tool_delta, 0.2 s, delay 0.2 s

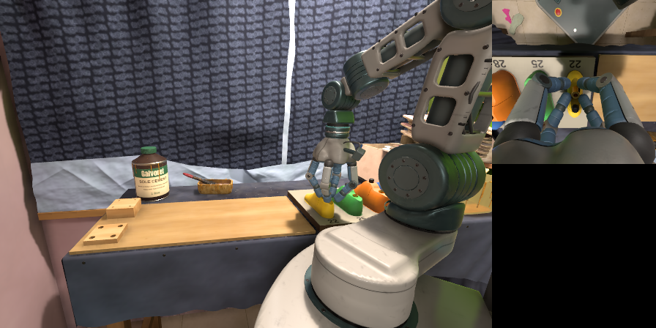R 234 237 584, -1 100 0, -82 -1 58, 28, tips 0 -21 158, 21 0 158, 0 26 157, -21 0 157. Base. Camera 324, 0 25 97, 100 -1 0

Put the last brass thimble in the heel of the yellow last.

R500500489501500500496t500500500i500500500m500495501r500500500 B500500500
